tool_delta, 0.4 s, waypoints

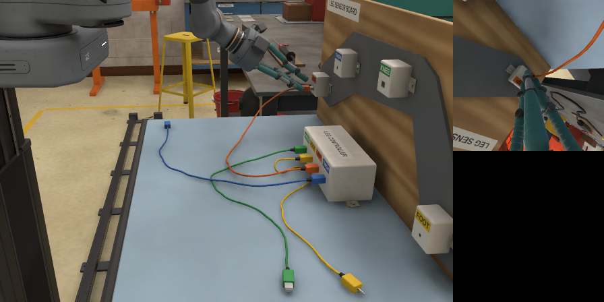R 197 332 1208, 83 55 8, -55 84 -5, 20. Base. Camera 460, 0 40 91, 100 0 0

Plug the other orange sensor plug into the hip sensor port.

R502494508500500500480 B500500500
